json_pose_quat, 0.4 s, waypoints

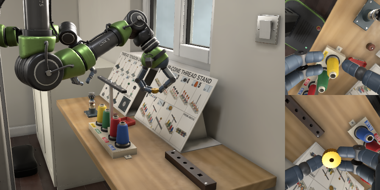R 419 -156 239, 0 -3 -100, -85 53 -1, 18, tips 0 -21 128, 12 15 130, -12 13 130. L 248 242 190, 0 0 -100, 86 52 0, 27, tips 0 23 129, 12 -21 130, -12 -21 130. Base. Camera 28 -1095 513, 33 90 -27, 94 -34 1
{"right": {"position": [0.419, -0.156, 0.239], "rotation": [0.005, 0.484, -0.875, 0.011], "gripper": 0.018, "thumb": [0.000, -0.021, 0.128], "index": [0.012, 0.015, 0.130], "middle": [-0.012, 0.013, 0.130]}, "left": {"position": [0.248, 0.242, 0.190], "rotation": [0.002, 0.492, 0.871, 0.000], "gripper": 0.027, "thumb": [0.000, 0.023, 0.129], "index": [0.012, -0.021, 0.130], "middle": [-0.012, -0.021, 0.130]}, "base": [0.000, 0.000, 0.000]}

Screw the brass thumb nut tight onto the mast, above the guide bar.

{"right": {"position": [0.347, -0.016, 0.276], "rotation": [0.004, 0.692, -0.722, 0.003], "gripper": 0.004, "thumb": [0.000, -0.014, 0.125], "index": [0.012, 0.007, 0.126], "middle": [-0.012, 0.007, 0.127]}, "left": {"thumb": [0.000, 0.023, 0.130]}}
